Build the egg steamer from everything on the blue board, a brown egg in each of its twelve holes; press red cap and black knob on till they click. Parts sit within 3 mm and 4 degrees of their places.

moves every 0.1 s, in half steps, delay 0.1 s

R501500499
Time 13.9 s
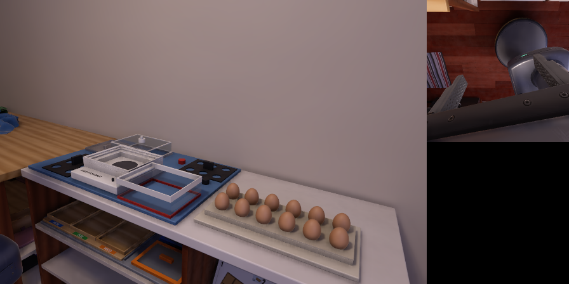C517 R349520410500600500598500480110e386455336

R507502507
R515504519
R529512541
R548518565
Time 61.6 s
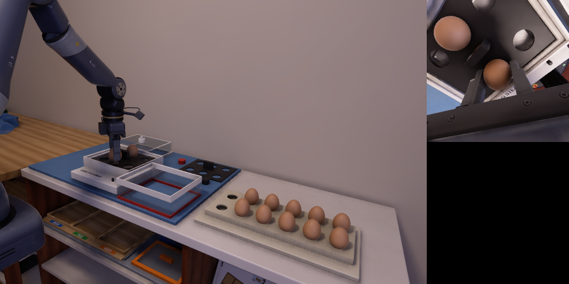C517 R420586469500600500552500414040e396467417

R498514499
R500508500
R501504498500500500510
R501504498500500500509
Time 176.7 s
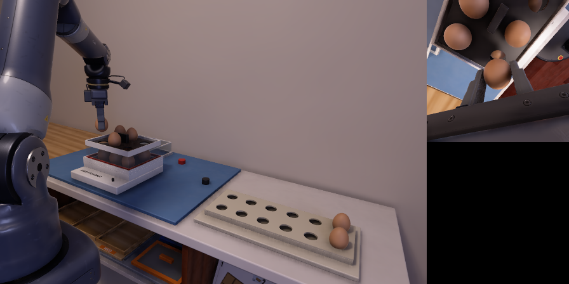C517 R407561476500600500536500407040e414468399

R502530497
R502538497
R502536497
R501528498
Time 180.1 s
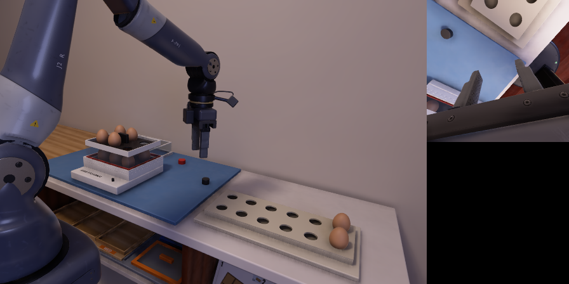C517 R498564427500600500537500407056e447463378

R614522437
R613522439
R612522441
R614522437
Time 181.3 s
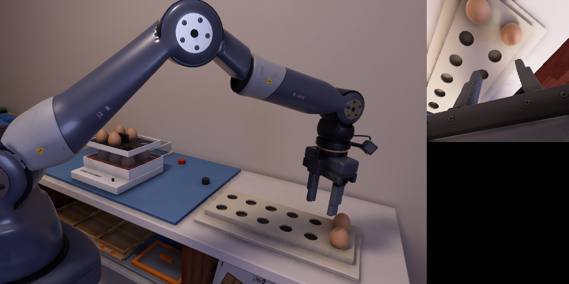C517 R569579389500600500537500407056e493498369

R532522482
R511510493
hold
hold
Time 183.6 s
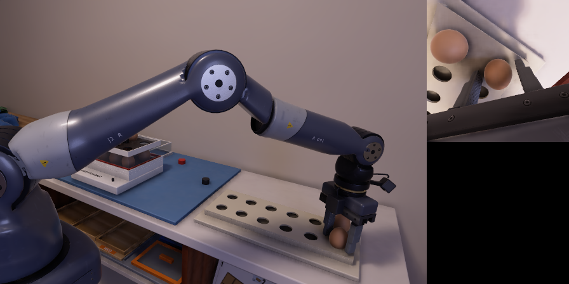C517 R576597386500600500537500407056e499509369

hold
hold
hold
hold
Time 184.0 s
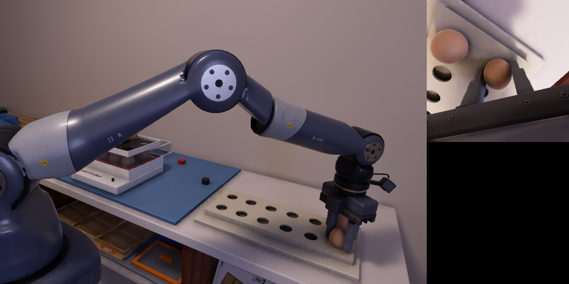C517 R576597386500600500537500407040e499509369

hold
R497500501500500500494
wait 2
R497486501
R495472501
R481454512
R461446526
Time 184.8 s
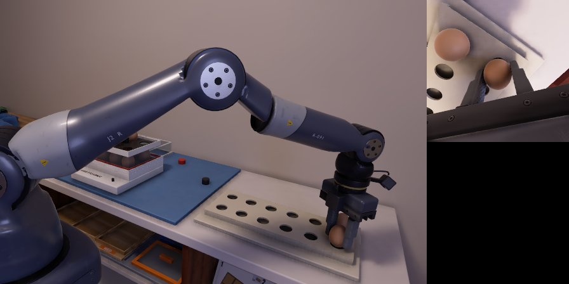C517 R575594386500600500537500407040e498507369

R433448546
R410458561
R402466567
R399470568
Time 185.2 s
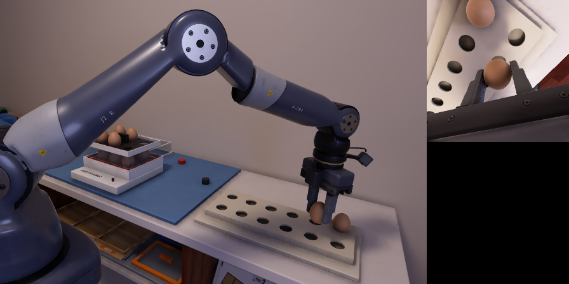C517 R562585395500600500537500407040e488493373

R399474568
R401476569
R401476569
R401476569
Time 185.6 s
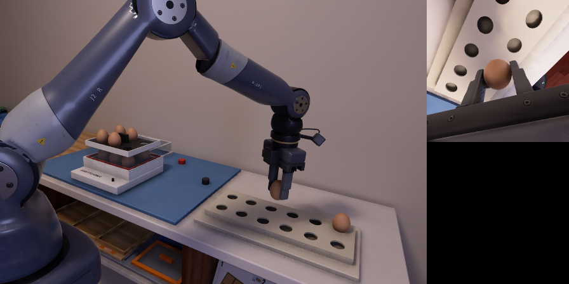C517 R538579412500600500536500407040e471478380

R400474571
R399476568
R399476568
R402476567
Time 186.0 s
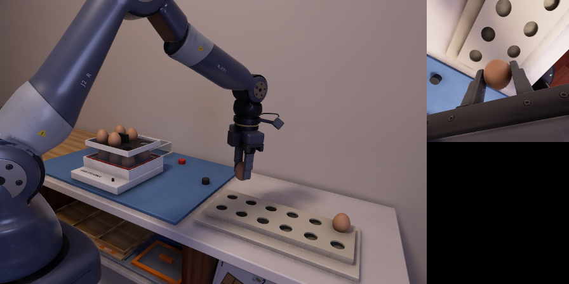C517 R519574425500600500536500407040e461472383

R401476569
R401476569
R400476571
R401478569
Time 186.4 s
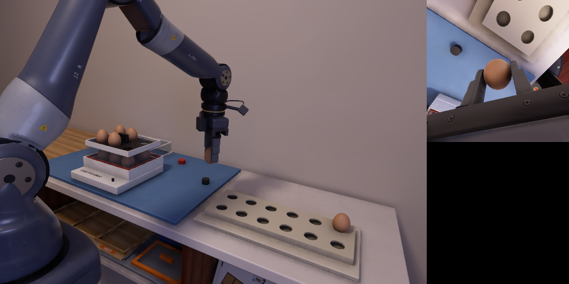C517 R498569440500600500536500407040e449468387

R402478567
R401476569
R399476568
R399476568
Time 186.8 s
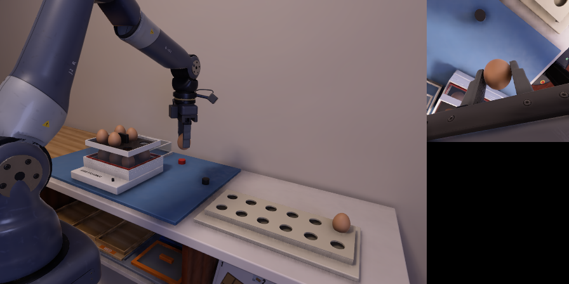C517 R473564457500600500536500407040e437466393

R401478569
R404482568
R411488561
R423492552
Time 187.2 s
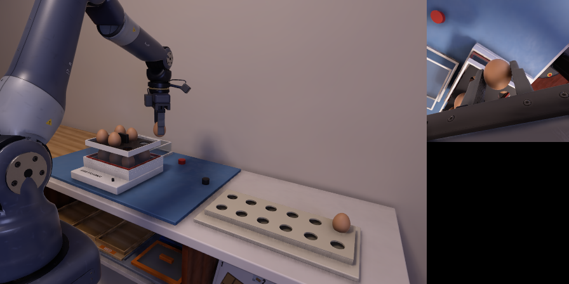C517 R455560470500600499537500407040e432468397

R446502536
R470508519
R487506506
R497500501
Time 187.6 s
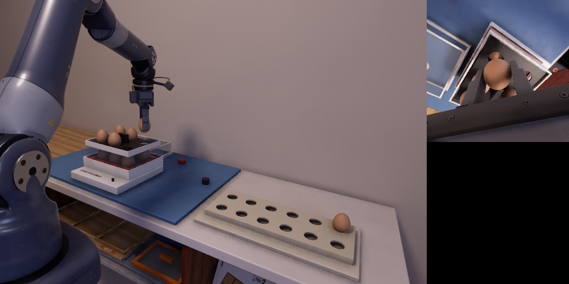C517 R442561479500600500537500407040e427471403

hold
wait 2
R502498497
R505498496501500498500
hold
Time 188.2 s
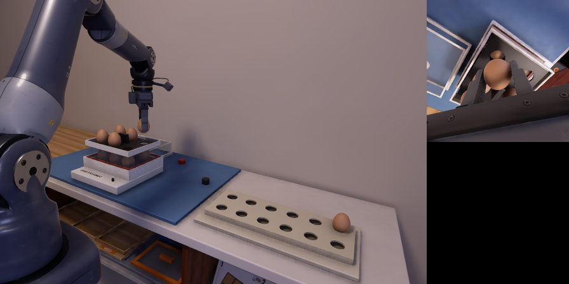C517 R442561479500600500537500407040e427471403

R502498497
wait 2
R498514499
R497530501
R498542499
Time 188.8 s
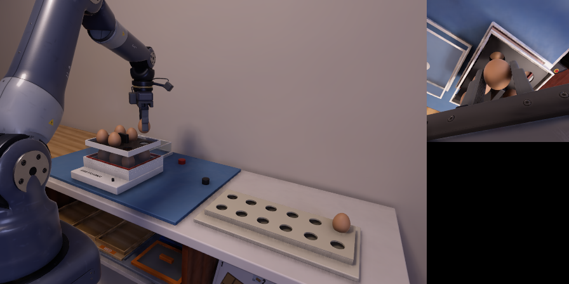C517 R442562479500600500537500407040e427471403

R499544497
R499534497
R499524497
hold
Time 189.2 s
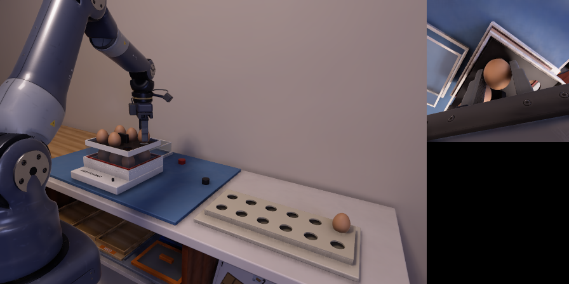C517 R442572479500600500537500407040e428473407

R501502498499502502510
R501502498499502502509
hold
hold
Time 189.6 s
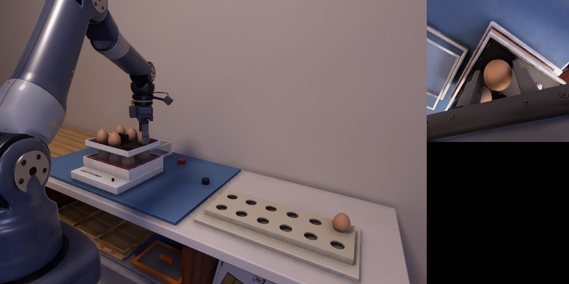C517 R442573480500600500536500407049e428474407

hold
hold
R499486497
R501468498
R502440497
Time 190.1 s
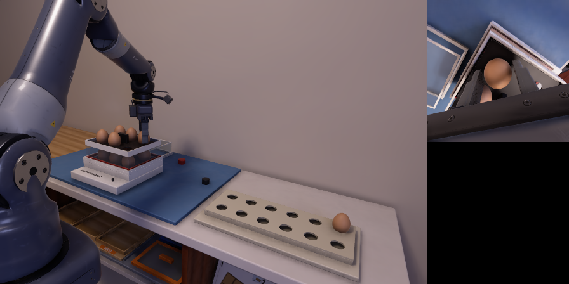C517 R441571479500600500536500407049e428473407

R510418492500500500507
R539414477
R574432458
R600460445501500498500
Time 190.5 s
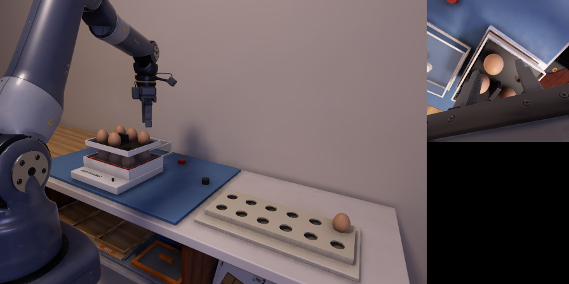C517 R450553475500600500536500407056e430468398

R609490437502500497500
R612512436500500496500
R612520436501500494500
R614524437501498494500
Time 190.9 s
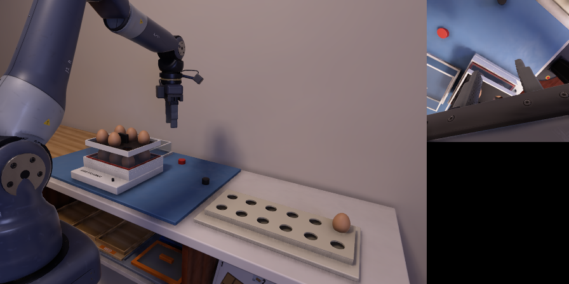C517 R471554464502600501536500407056e435466393

R611524438501498494500
R611524438501500494500
R612524436501500494500
R612524436501500494500
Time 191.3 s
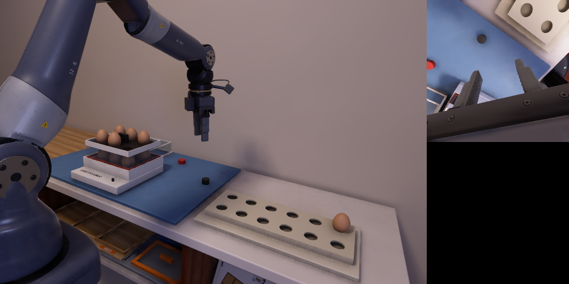C517 R495559451506600503536500407056e444466389

R612524436502500492500
R611524438502500492500
R610524440501500494500
R613524439501500494500
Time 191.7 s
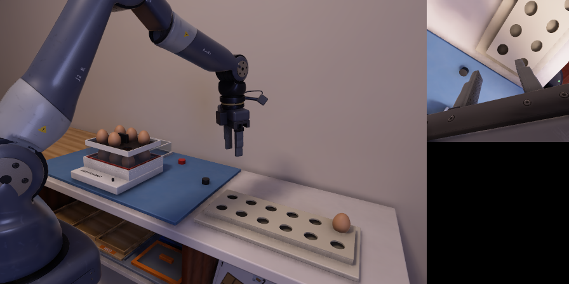C517 R519565437510599504537500407056e455470386

R610524440502500492500
R608524439
R610524440501500494500
R611524438502500492500
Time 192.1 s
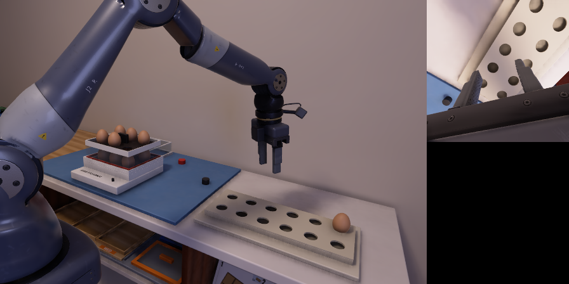C517 R547571423514599506537500407056e472479382

R608524439504500493500
R608524439503500495500
R606526442501500494500
R600530445
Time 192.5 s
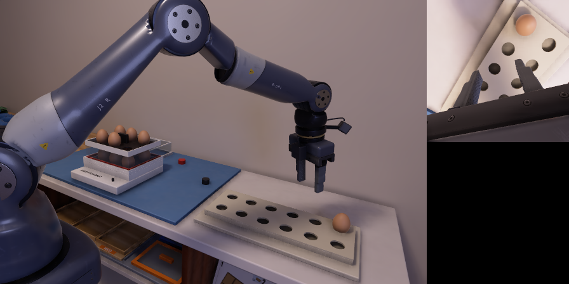C517 R568575411517598508537501407056e482488379

R584530452
R557526466
R529522482
R510510494
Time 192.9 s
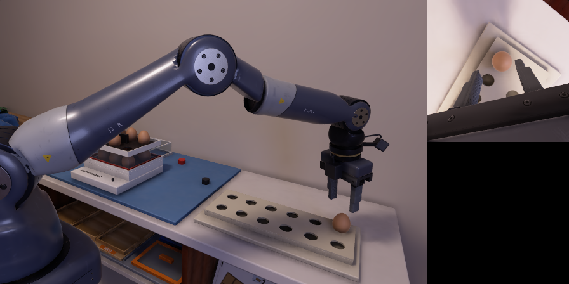C517 R584582403518598508537501407056e494503375

R501502498
hold
hold
hold
hold
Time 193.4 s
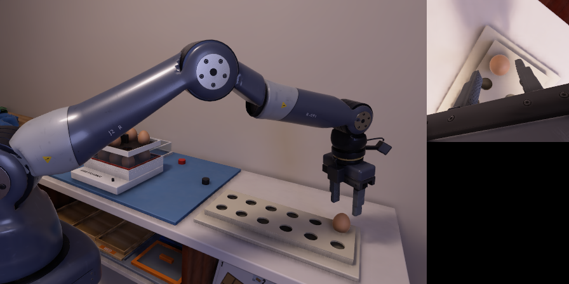C517 R585583402519598508537500407056e495505375

R497498501
R496498502
R495496501
hold
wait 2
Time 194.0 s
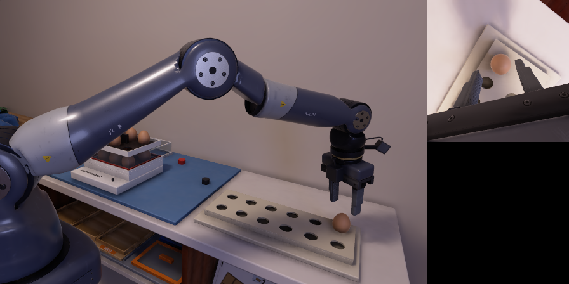C517 R584583403519598508537500407056e495504375

R499516497501500498500
R498532496
R498550496500502500500
R498554499
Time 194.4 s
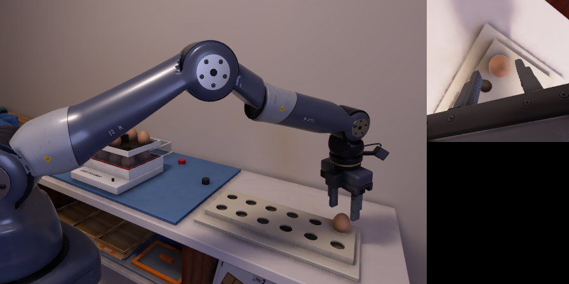C517 R584589402519598508536500407056e496506375

R498546499
R498528499
R497512498
hold
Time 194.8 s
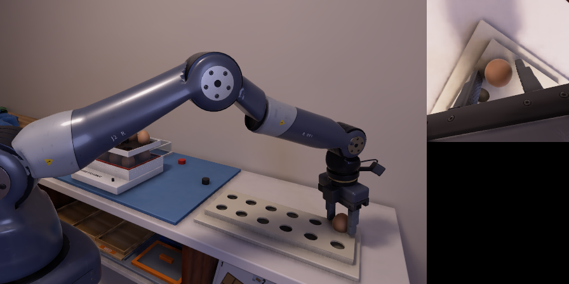C517 R585597402519598508536500407056e497509375

R498498499
R498498499500500500480
hold
hold
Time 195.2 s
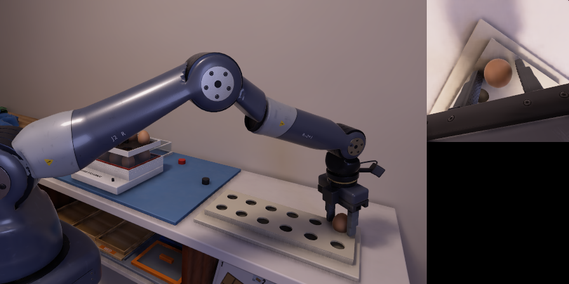C517 R584597402519598508536500407047e498510375

hold
hold
hold
R497500501501500498494
hold
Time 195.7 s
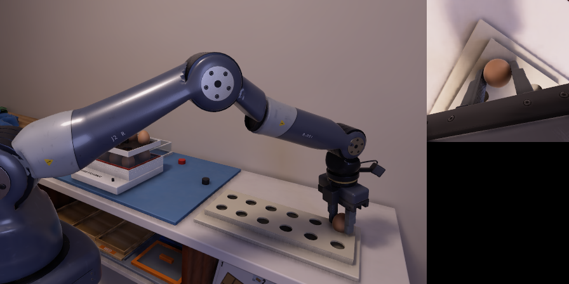C517 R584597402520598508536500407040e498510375

R497498501500500500500
hold
hold
R497486501
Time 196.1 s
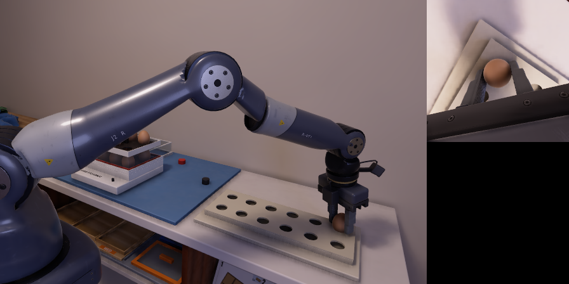C517 R584597402520598508536500407040e497509375

R495472501
R479454508
R455446517
R423446531
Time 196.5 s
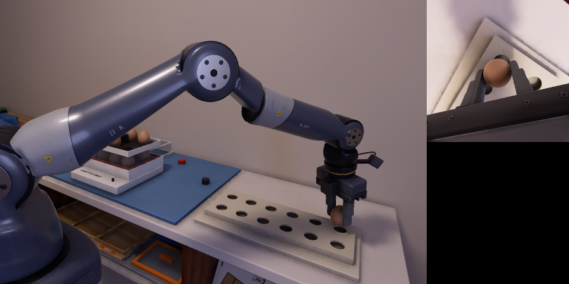C517 R581590404520598508536500407040e495505375

R400458539
R388466543
R386472544
R385474546
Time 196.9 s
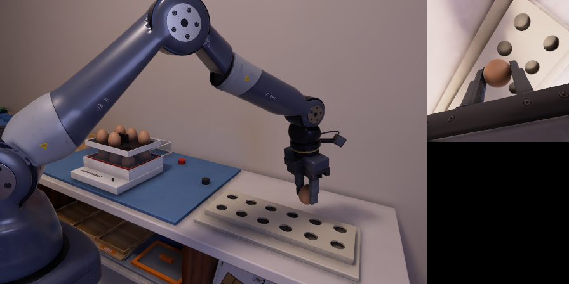C517 R557581413520598508536500407040e478483379

R387476545
R386476547
R387476545
R388476543
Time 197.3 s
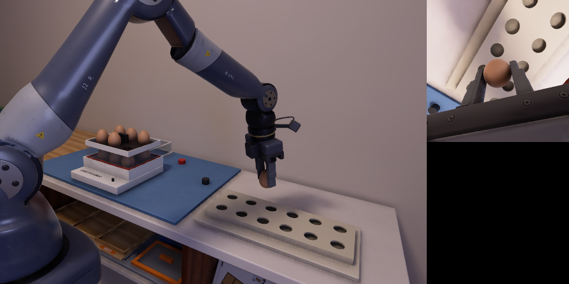C517 R533577423520598508536500407040e463472381

R385476546
R386476547
R386476547
R387476545
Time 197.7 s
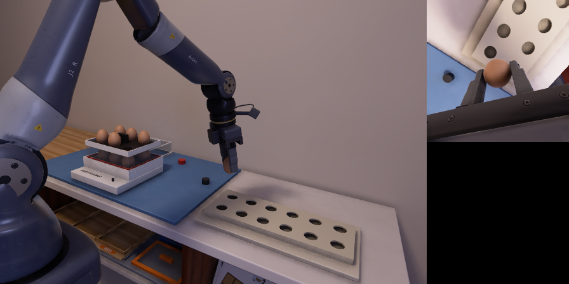C517 R508572433520598508536500407040e447465381

R390478544
R387478545
R386476547
R387476545
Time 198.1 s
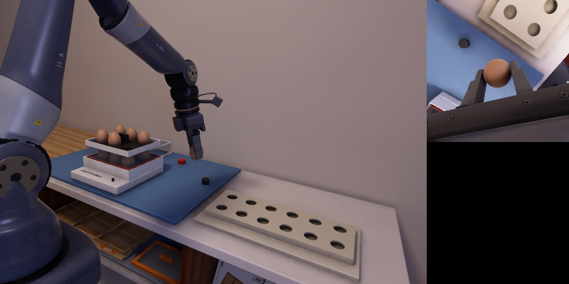C517 R487568441520598507536500407040e438462381

R387476545
R386476547
R388476548
R386478547
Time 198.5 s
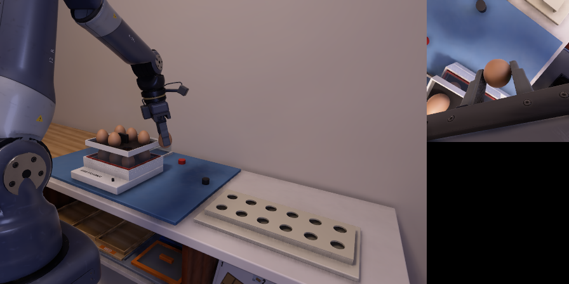C517 R462563451520598507536500407040e428459380

R389482546
R396486543
R411494536
R439502524
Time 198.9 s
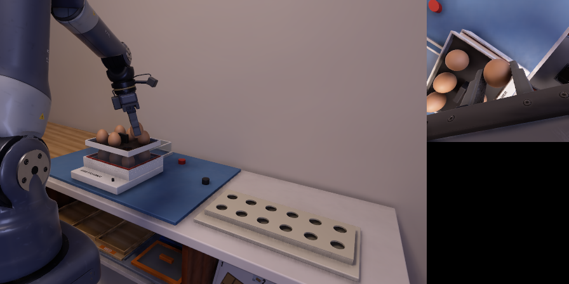C517 R439559460520598507536500407040e421460383

R468508516
R486506508
hold
hold
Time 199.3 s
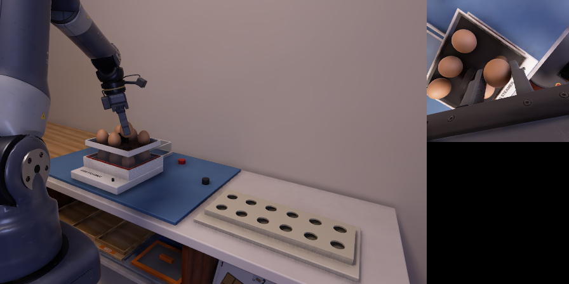C517 R432561463520598507536500407040e418461386

hold
hold
hold
R505500496
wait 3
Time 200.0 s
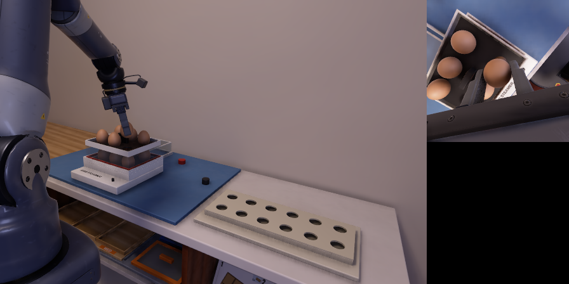C517 R433561463520598507536500407040e418461386

R501514498
R499530497501498498500
R499540497
R499542497
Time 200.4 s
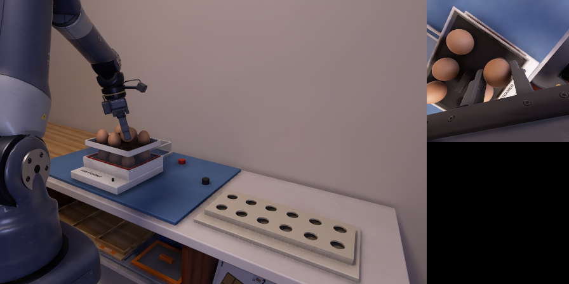C517 R433566462520598508537500407040e418462389

R502536497
R501524498
hold
R501502498502500501510
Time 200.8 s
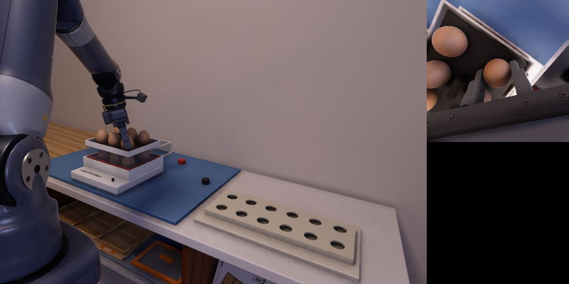C517 R433572462520598508536500407040e419463392

R501502498501500503509
hold
R501498498500500500500
hold
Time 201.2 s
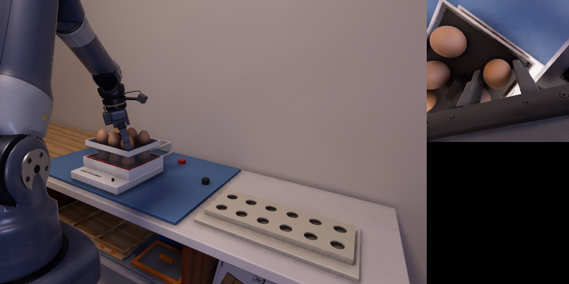C517 R433573462519598508536500407049e419463392

hold
hold
R501486498
R501472498
R501448498
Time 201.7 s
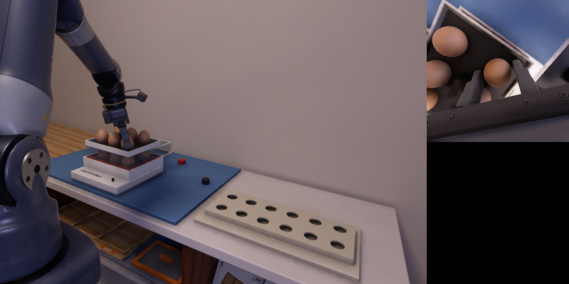C517 R433571462520598508537500407049e419463391

R500432504500500500497
R497430540500496500500
R495444579500492500500
R493470605497480501500
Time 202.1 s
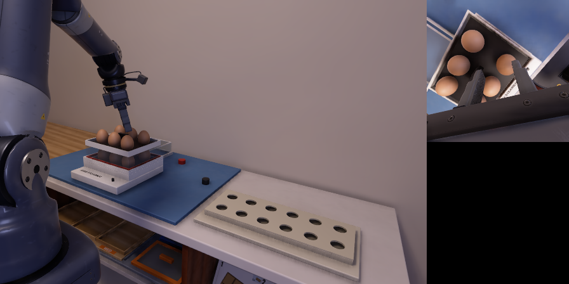C517 R432557468519598509538501408046e418461387

R493494614499468502500
R492508619499462502500
R492514619499460502500
R492520619499460502500
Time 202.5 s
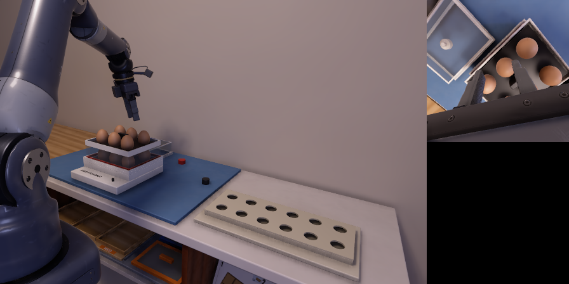C517 R430556497515598511562499422046e419475410

R492526616499460502500
R492540607501460503500
R492556600501462503500
R496568574500470500500
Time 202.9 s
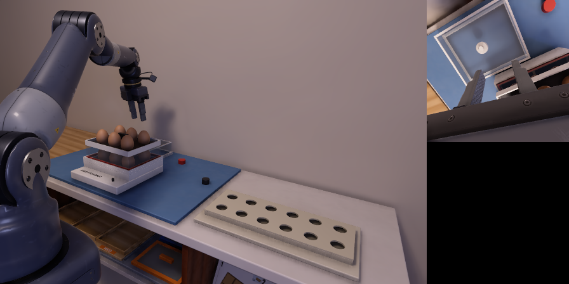C517 R428565521510599514582500443046e420497429

R498572547500478500500
R498554522502488501500
R500536507
R500516500
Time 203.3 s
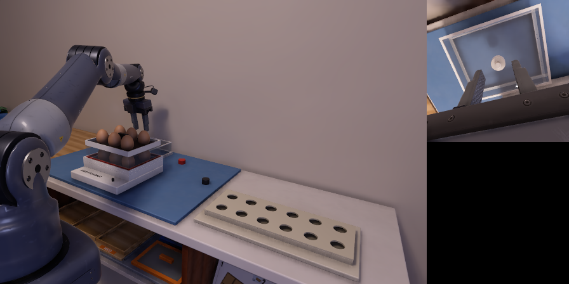C517 R427577528508599515588500452046e420509436

hold
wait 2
R502498497
R502500497
R501508498
